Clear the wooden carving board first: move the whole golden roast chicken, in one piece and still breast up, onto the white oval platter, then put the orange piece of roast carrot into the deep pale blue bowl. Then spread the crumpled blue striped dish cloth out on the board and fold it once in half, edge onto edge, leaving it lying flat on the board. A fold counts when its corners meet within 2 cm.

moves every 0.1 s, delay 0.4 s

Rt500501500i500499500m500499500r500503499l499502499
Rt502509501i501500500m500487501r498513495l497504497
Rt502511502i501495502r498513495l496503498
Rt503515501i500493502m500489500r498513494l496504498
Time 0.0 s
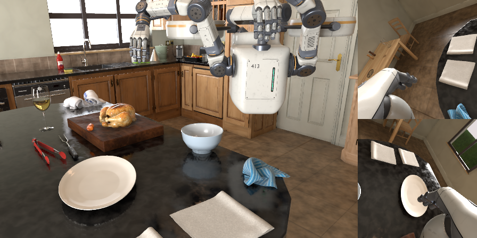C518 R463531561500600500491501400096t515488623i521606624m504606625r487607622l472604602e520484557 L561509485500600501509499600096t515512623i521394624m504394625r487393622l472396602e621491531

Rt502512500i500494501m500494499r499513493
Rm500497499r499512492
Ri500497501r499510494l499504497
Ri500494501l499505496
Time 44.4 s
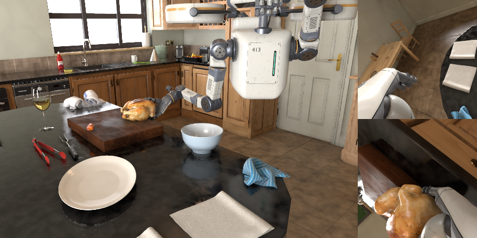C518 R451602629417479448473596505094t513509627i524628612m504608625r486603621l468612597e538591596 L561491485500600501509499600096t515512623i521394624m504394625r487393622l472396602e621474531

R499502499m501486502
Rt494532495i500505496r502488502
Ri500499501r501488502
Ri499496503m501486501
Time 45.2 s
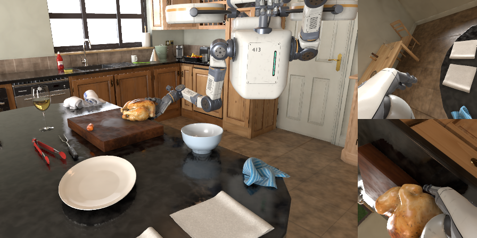C518 R451602629417479449473596504094t511509626i524630611m503607625r485603622l468612597e537591596 L561491485500600501509499600096t515512623i521394624m504394625r487393622l472396602e621474531

hold
Rm502486501r501487502
Rt496532496
Ri500503498
Ri501505496
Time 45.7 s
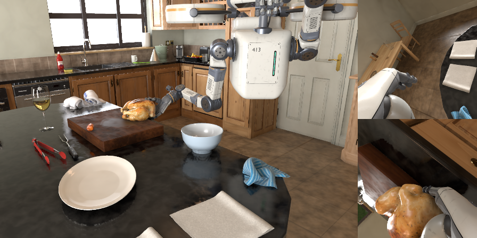C518 R451602629417479449473596504094t511509626i524628612m503607625r485603622l468612597e537591596 L561491485500600501509499600096t515512623i521394624m504394625r487393622l472396602e621474531

hold
R499502498500500500500i500499500
R500503499499500502500i499497503
R502504500497500505500
R502504500497500507500
R502504500497500508500r501487502e502500500
R503504500496500508500t496532495e504500502
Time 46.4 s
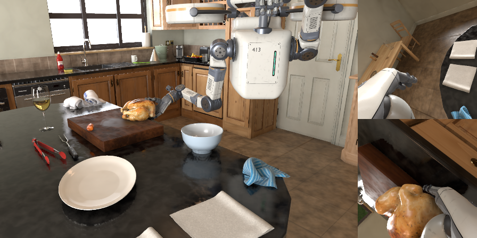C518 R451602629417478449472596503094t511509626i524629612m503607625r485603622l468612597e537591596 L561491485500600501509499600096t515512623i521394624m504394625r487393622l472396602e621474531

R503503500496500507500i500499500e503500502
R502502500496500508500
R502501500496500508500t495530496r501486502e502499503
R501498500497500508500t495529496i500500501
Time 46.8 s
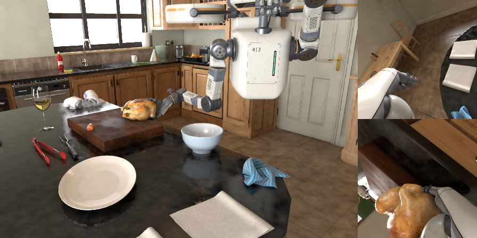C518 R453603630420466451462593498094t512510627i524629612m503608625r484603622l468612597e538591596 L561491485500600501509499600096t515512623i521394624m504394625r487393622l472396602e621474531

R501495500497500508500t494528496i500499501e502499503
R501491500496500509500t494527496i500500501e502499503
R502489501496500509500t494525496m503481503r502483503e501499503
R502488501496500509500i501501500r502481503e499499502
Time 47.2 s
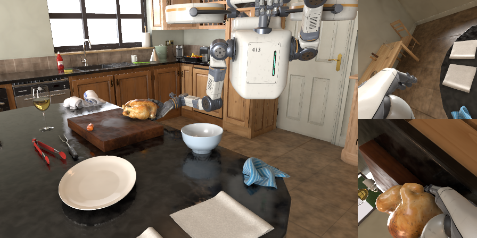C518 R454603631424456453454588493092t513512627i524628612m503610624r484605621l468612597e539591598 L561491485500600501509499600096t515512623i521394624m504394625r487393622l472396602e621474531

R502490501495500508500i501499501r501480503e499499502
R500492500497500506500t498525496i500497502e499500501
Rt500526496i499497502
R500496500i498498502
